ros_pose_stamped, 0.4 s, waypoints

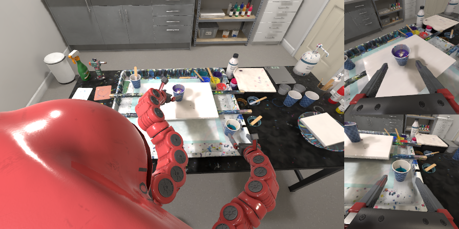R 677 99 116, 65 58 -50, 67 -75 0, 80. L 608 488 200, 79 21 -57, 26 -97 0, 80. Camera 139 53 818, 46 43 -78, 68 -73 0
right_pose: {position: {x: 0.6774, y: 0.0992, z: 0.1161}, orientation: {x: -0.810, y: -0.308, z: -0.466, w: 0.178}}
right_gripper: {position: 0.0799}
left_pose: {position: {x: 0.6082, y: 0.4881, z: 0.2002}, orientation: {x: -0.879, y: -0.114, z: -0.459, w: 0.060}}
left_gripper: {position: 0.0796}

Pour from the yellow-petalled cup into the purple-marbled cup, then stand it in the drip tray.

right_pose: {position: {x: 0.6756, y: 0.1001, z: 0.1188}, orientation: {x: -0.808, y: -0.311, z: -0.467, w: 0.180}}
left_pose: {position: {x: 0.6075, y: 0.4877, z: 0.2025}, orientation: {x: -0.880, y: -0.114, z: -0.458, w: 0.059}}
